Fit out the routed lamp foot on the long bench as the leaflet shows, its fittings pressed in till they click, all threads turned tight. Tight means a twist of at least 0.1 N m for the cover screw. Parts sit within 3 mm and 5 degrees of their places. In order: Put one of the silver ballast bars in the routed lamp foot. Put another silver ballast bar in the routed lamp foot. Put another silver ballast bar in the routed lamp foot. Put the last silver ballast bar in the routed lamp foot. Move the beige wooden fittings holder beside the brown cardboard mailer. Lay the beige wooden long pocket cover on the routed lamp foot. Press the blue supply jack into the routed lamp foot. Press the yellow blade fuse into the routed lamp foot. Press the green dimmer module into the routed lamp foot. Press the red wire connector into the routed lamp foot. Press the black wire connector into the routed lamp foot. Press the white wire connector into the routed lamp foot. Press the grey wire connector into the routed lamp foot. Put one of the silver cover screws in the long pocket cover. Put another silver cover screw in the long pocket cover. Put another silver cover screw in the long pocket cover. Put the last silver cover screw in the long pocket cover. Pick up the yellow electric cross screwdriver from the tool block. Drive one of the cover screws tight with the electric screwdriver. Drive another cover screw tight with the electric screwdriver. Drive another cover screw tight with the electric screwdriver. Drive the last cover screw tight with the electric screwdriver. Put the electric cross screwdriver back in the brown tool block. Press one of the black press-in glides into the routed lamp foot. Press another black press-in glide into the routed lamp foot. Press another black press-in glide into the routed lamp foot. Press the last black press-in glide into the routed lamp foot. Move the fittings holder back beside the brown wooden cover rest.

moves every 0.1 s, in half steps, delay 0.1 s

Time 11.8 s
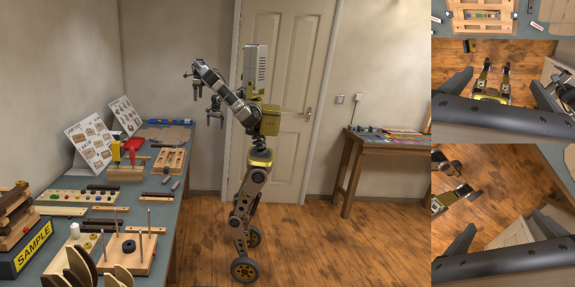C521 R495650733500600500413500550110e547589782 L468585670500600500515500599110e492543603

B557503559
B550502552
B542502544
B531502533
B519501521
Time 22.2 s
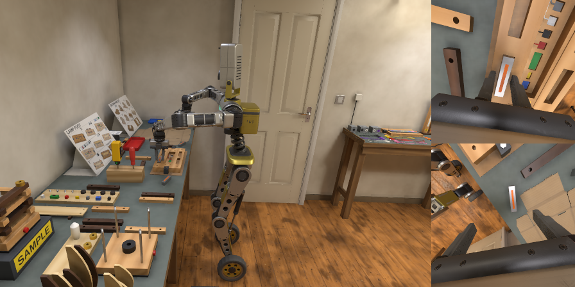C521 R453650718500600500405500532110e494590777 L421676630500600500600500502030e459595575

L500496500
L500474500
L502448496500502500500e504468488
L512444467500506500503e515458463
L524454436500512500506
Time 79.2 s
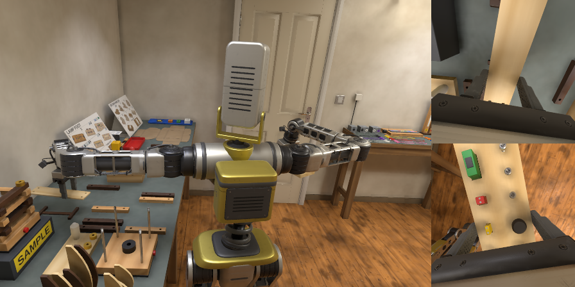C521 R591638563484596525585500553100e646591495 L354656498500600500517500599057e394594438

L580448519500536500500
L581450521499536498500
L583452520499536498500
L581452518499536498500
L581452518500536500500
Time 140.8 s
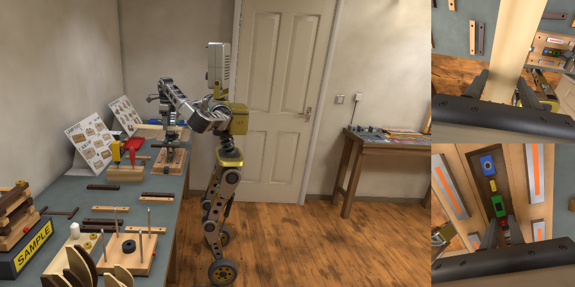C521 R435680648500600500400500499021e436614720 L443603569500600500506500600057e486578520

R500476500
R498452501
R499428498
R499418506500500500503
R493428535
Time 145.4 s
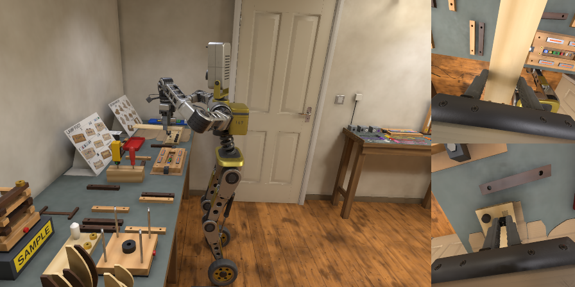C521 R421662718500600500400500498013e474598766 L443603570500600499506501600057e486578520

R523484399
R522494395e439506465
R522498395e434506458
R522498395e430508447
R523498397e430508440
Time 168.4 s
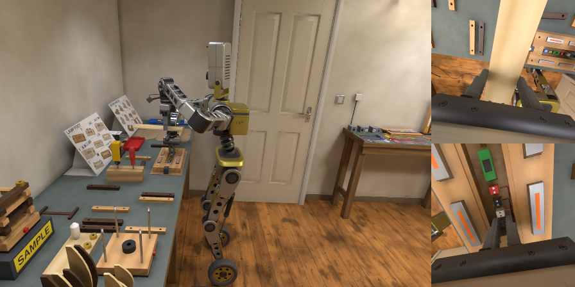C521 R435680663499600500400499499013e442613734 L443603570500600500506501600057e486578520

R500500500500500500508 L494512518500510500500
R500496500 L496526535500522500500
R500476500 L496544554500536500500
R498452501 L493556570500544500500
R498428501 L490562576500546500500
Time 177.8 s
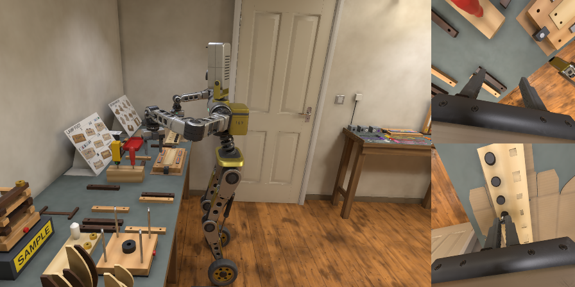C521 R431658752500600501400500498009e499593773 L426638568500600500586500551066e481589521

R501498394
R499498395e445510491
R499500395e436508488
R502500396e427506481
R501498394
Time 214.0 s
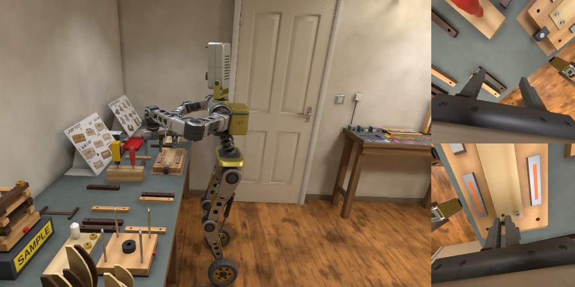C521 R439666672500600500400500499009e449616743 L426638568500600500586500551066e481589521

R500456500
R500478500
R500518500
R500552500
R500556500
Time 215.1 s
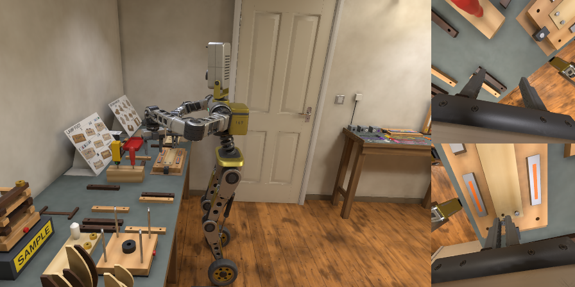C521 R438669672500600500400500499009e450618743 L426638568500600500586500551066e481589521

R500518500
R500520500
R500518500
R500518500
R500520500
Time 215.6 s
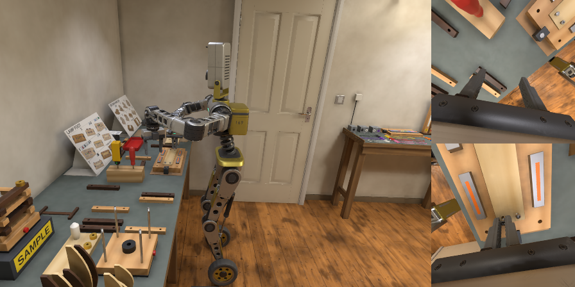C521 R438672672500600500400500499009e451619743 L426638568500600500586500551066e481589521

hold
R502520503
hold
hold
R503510505
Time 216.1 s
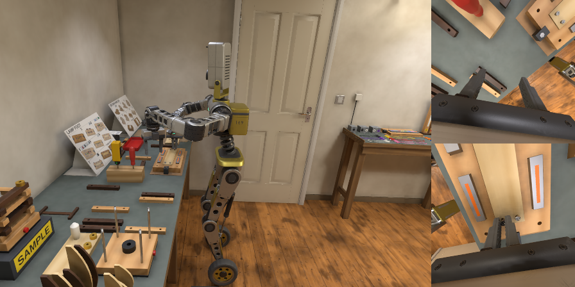C521 R438673671499600499400499499009e451619743 L426638568500600500586500551066e481589521

R503498505
R503478505e494482506
R501454502
R500440500
R500438500
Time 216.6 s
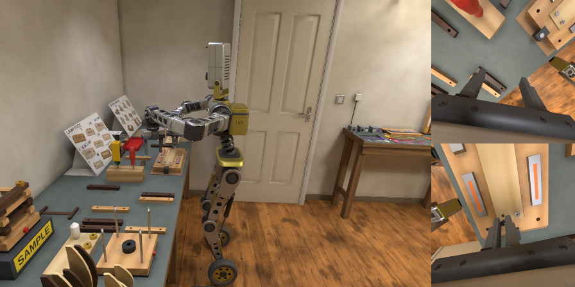C521 R438668672500600500400500499009e450616744 L426638568500600500586500551066e481589521

R500454500
R500478500
R500520500
R500552500
R500554500
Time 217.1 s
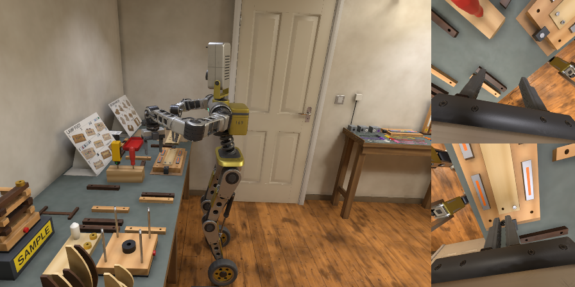C521 R439662672500600500400500499009e449615743 L426638568500600500586500551066e481589521

R500538500
R500520500
hold
hold
hold
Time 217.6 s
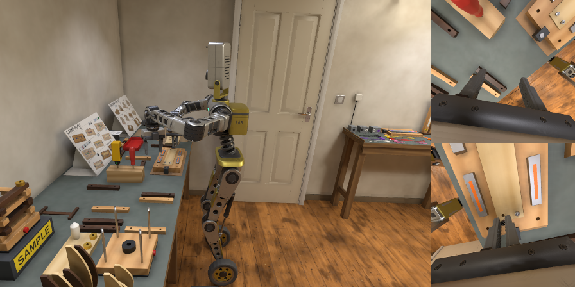C521 R438669672500600500400500499009e450617743 L426638568500600500586500551066e481589521

R498508501
R498518501
R500520500
R500518500
R502518499
R500518500
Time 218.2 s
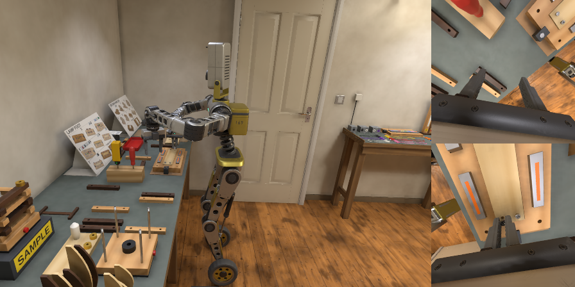C521 R438673672500600500400500499009e451618743 L426638568500600500586500551066e481589521

hold
R501518502
hold
hold
R500510504
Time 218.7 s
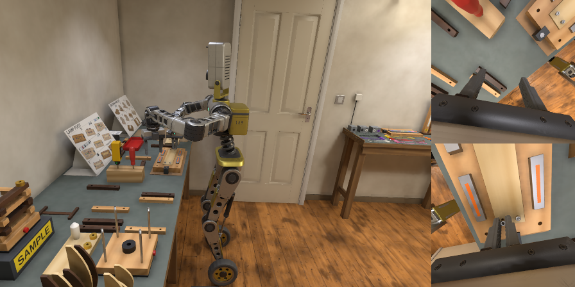C521 R438673671499600500400499499009e450619743 L426638568500600500586500551066e481589521

R500504504
hold
R502504503
hold
R503504505
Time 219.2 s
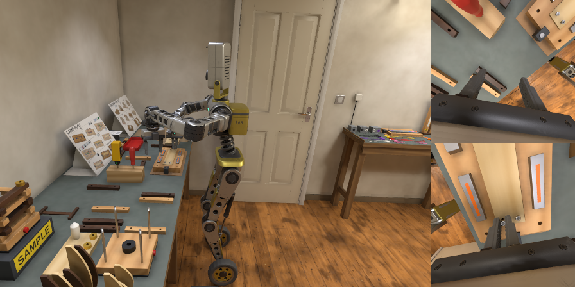C521 R438673672499600500400499499009e450619743 L426638568500600500586500551066e481589521

hold
R500504504
hold
R498506504
R499510503
R499516503
hold
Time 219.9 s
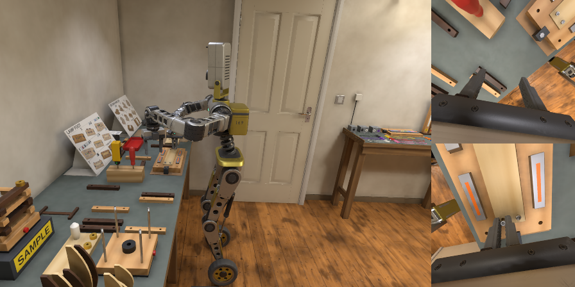C521 R438673672500600500400500499009e451619743 L426638568500600500586500551066e481589521

hold
hold
R500508504
R500498504
R500478504
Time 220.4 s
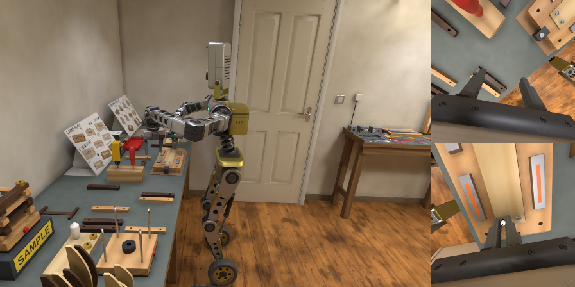C521 R438673672500600500400500499009e451619743 L426638568500600500586500551066e481589521

R499454503
R500438500
R500436500
R500452500
R500478500
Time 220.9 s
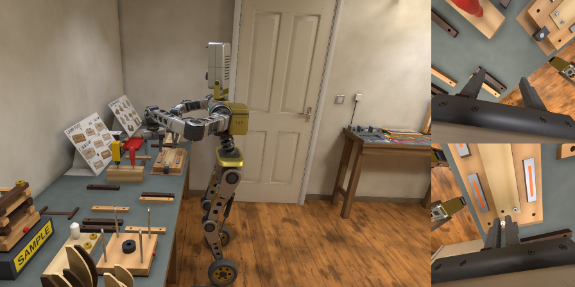C521 R438660672500600500400500499009e448613743 L426638568500600500586500551066e481589521

R500518500
R500552500
R500556500
R500540500
R500520500
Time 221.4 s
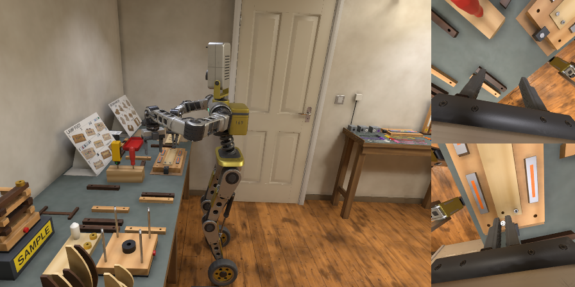C521 R438668672500600500400500499009e450617743 L426638568500600500586500551066e481589521

R500506500
hold
hold
R500508500
R500516500
R500520500
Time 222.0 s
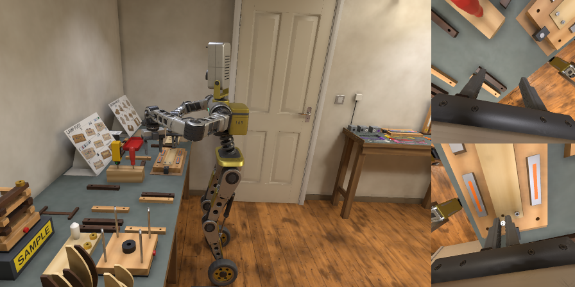C521 R438670672500600500400500499009e450618743 L426638568500600500586500551066e481589521

R500518500
R502518499
R500516500
R500514500
hold
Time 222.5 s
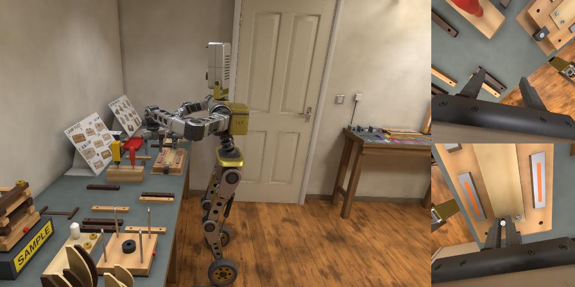C521 R438674672499600500400499499010e451619743 L426638568500600500586500551066e481589521

hold
hold
R499506506
R499504506
R500502504
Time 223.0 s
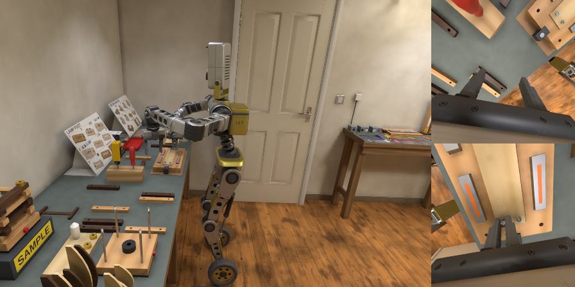C521 R438674671500600500400500499009e451620743 L426638568500600500586500551066e481589521

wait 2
R502504503
hold
R500504504
R499504503
hold
R498506501
R501508502
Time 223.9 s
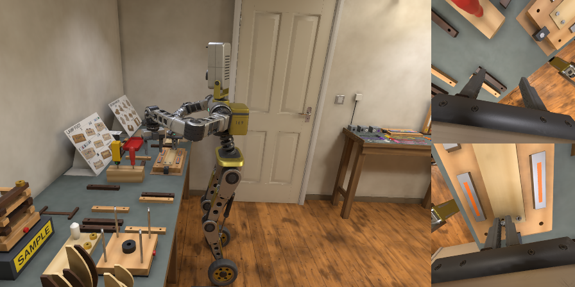C521 R438674672500600500400500499009e451619743 L426638568500600500586500551066e481589521

hold
R501508502
hold
hold
R501504502
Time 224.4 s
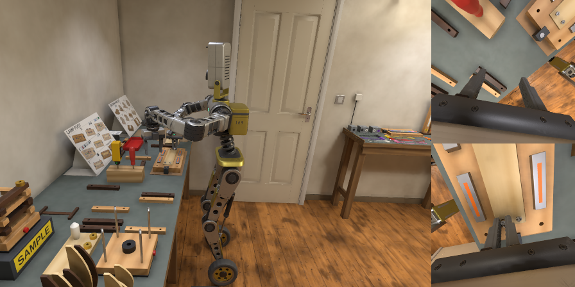C521 R438674672499600500400499499009e451620743 L426638568500600500586500551066e481589521

R501496502
R501476502
R498452501
R500436500
R500432500496498500500
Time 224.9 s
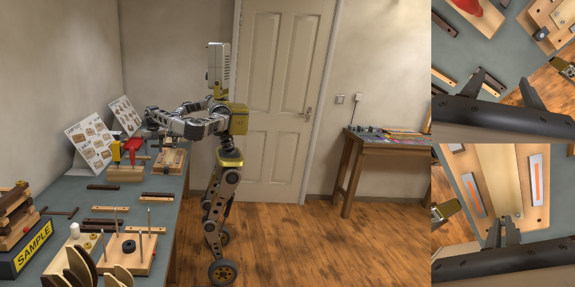C521 R438667672500600500400500499009e449616743 L426638568500600500586500551066e481589521

R499450498476496499500
R498474497456494497500
R501492497447492497500
R499496498444490497500
R500498500443490495500
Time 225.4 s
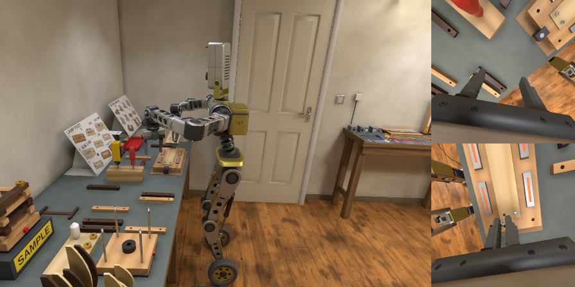C521 R439658672503595468400500493009e464613758 L426638568500600500586500551066e481589521

R499498503443492495500
R501498502445492494500
R500500500446492496500
R499502498450492495500
R499506498456494494500
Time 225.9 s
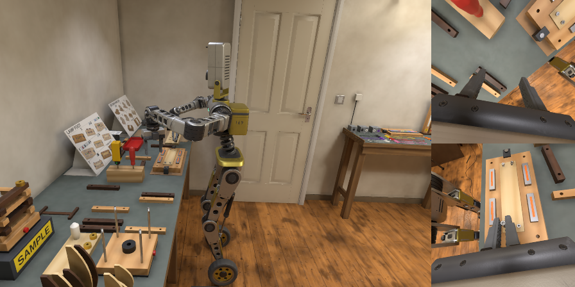C521 R439658672511567426401500485009e480611767 L426638568500600500586500551066e481589521

R501530497475496497500e502516496
R501554497490498499500
R501552497
R502540499
R501520502
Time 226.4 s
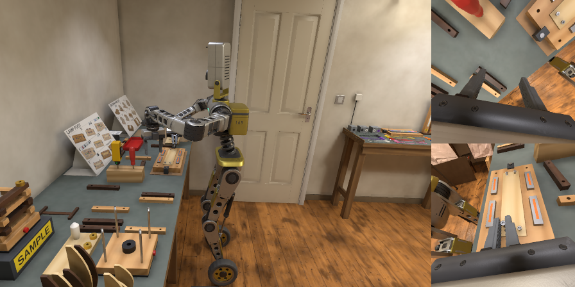C521 R438668671514553417401500483009e479616765 L426638568500600500586500551066e481589521

hold
R500500500
hold
hold
R501504497501500502500
R501508494
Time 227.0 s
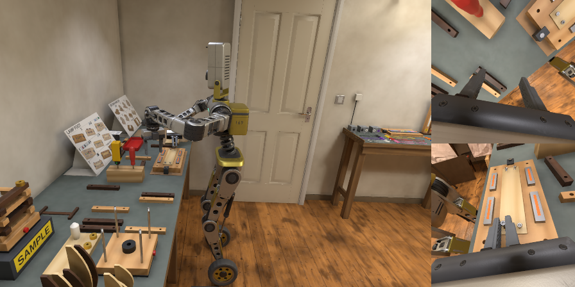C521 R438669672514554417401500483009e479616765 L426638568500600500586500551066e481589521

R502510496502498499500
R500510500
R498508501
R500506500
R502504499
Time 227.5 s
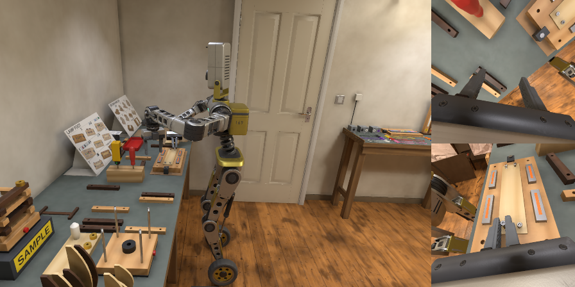C521 R439672671515555418402500482009e479618764 L426638568500600500586500551066e481589521

hold
hold
hold
R500502500
R500506500
R500506500
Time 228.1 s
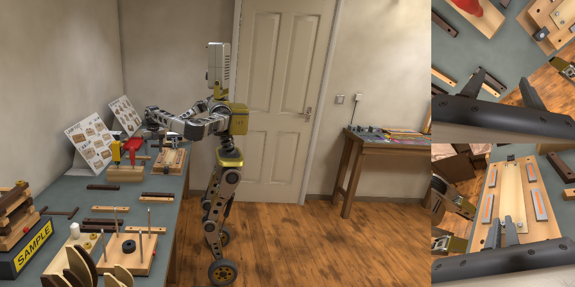C521 R439672671515555418402500482009e479618764 L426638568500600500586500551066e481589521

R500504500
hold
hold
hold
R500500500500502500510 L480490505501488502500
R500496500500502500507 L456476513504474502500
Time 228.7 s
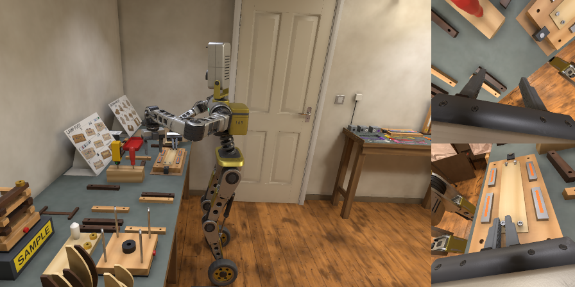C521 R439673671515555418402500482009e479618764 L425638568500600500585500552066e480589522

R498478501500500500500 L433464517504460502500
R498452501 L418458520505450504497
R500424500 L412454521506446506500
R500408504 L412452521504446507500
R494418532 L412452521502446508500e446470554
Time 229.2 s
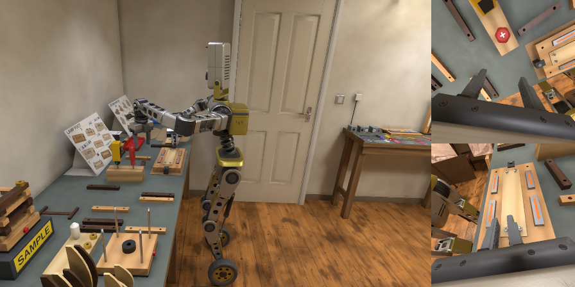C521 R439664671514555418401500483016e480614766 L408629572497600504561499579063e468586530

R488440561 L410454522502446508500e449468559
R485464582 L408456521502448508500
R485480591 L409464520501448509500
R485490594 L417484518501450509500
R483494595 L431504514500458507500
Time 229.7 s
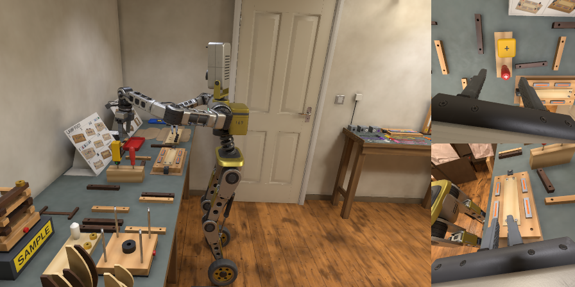C521 R436649687514555418401500483016e487602770 L384617578489599502515499599063e454578547

R483496595 L459520506499476506500
R484496592 L485524502499492503500
R488496576 L499516498
R491498555
R496500528
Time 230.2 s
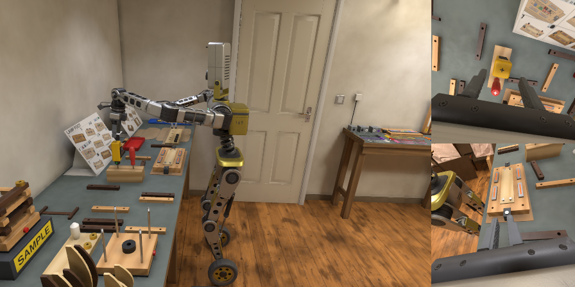C521 R431647713514555417401500483016e491597772 L374620580485599500495500600063e449580555

R498500508
hold
hold
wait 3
R499502498
hold
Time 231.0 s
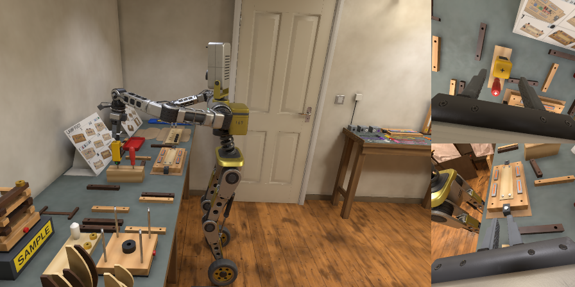C521 R431647715515555418402500483016e491597772 L374620580485599500495500600063e449580555

hold
hold
L496510498
L492522498
L490532499498500501500
L490536499
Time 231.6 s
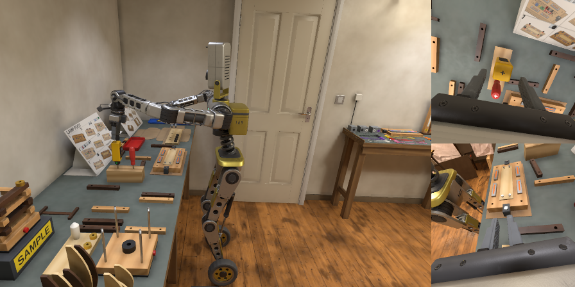C521 R431648715515555418401500483016e491598772 L373623579485599500495500600063e448581555

L494550499e500518496
L497564499e502524492
L500572500e501532490
L500570500e504534491
L500554500e503526493
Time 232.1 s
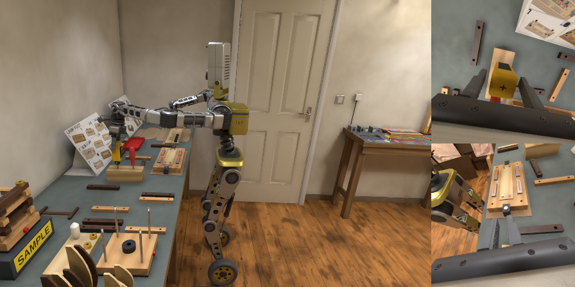C521 R431647715515555418401500483016e491597772 L372641579485599499495500600063e448589554

L500538500e502516499
L500522500
L500510500
hold
L500500500500500500468
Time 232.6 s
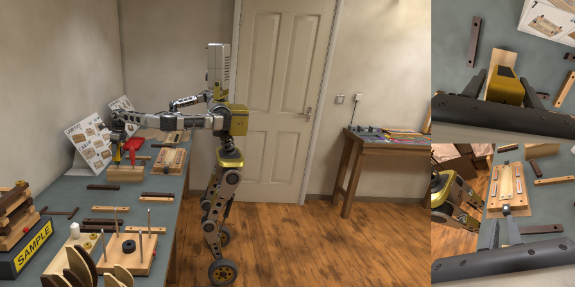C521 R431647715514555418401500483016e491598772 L372646579485599499495500600063e448591554

hold
hold
hold
L500498500
L500478500
L500452500
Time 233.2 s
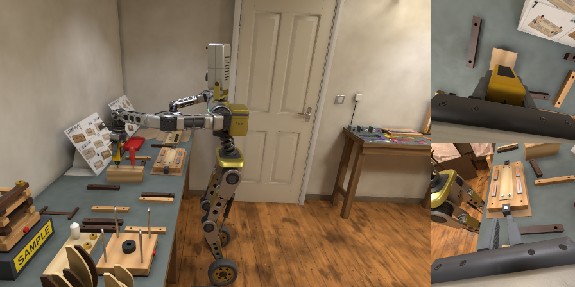C521 R431648715515555418401500483016e491598772 L372646579485599499495500600042e448591554

L500420500
L501402502
L501394502
L503400505500502500500e500452516
L514422531500512500500e503456512
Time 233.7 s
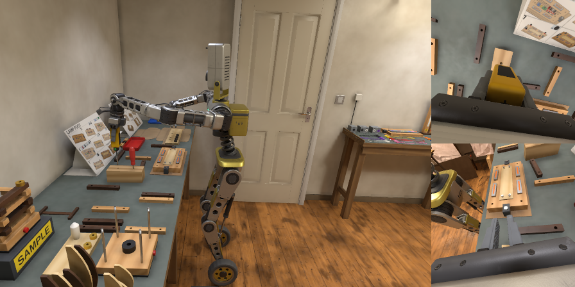C521 R431647715515555418402500483016e491598772 L372621579485599499496500600042e448580557

L526448562500522500500
L536476581500526500500
L540492588500528500500
L547504588500528500500
L551508586502528499500
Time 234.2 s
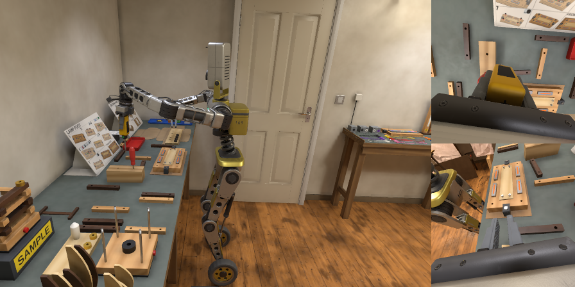C521 R431648715515555418402500483016e491598772 L380614598485599502517501599042e448576558

L560508578502528499500
L572510568500528500500e504498491
L583510552500526500500e511498477
L590510536502526499500e514500470
L595510521501528497500
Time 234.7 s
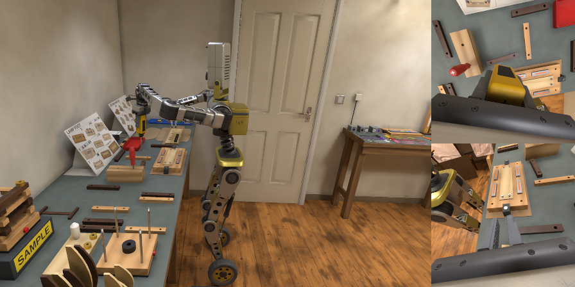C521 R431648715515555418401500483016e491598772 L402618617486599507544500590042e449577555

L600508509499528498500
L600512502499528498500
L596520500502528499500
L580532500502526499500
L560542498499522498500e511518479
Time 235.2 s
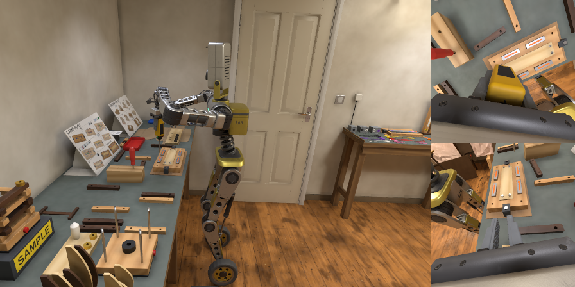C521 R431648715515555418402500483016e491598772 L427623618488599510566500576042e455580545

L532538499499512498500e506514487
L510530501e501512494
L500528500e499514498
L500528500e499514498
L500516500e501506497
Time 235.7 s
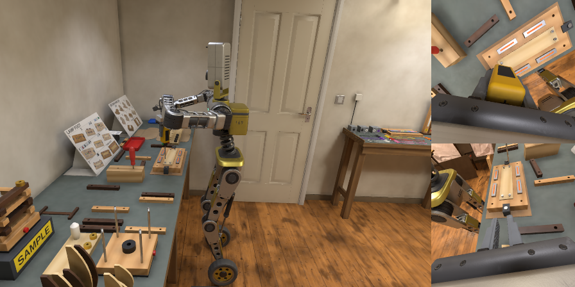C521 R431648715515555418401500483016e491598772 L431632618489599510569500572042e455584543

hold
hold
L498506501500502500500
L498514501
L498516501
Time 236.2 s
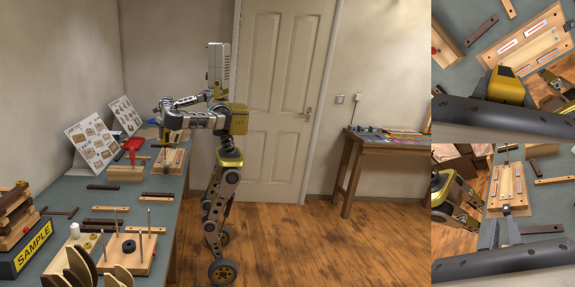C521 R431648715515555418401500483016e491598772 L431634618489599510570500571042e455585543

L500514500
L500512500
L500514500500500500500
L500520500
L500524500
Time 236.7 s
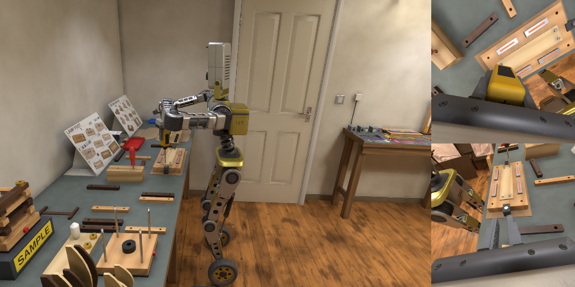C521 R431647715514555418401500483016e491598772 L431636619489599510570500571042e455586543

L499526498
hold
hold
hold
hold
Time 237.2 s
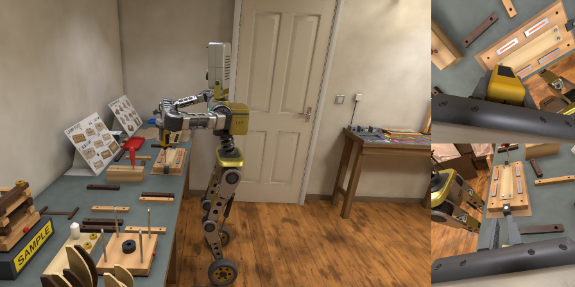C521 R431648715514555418401500483016e491598772 L431636619489599511570500571042e455587543

hold
hold
hold
hold
hold
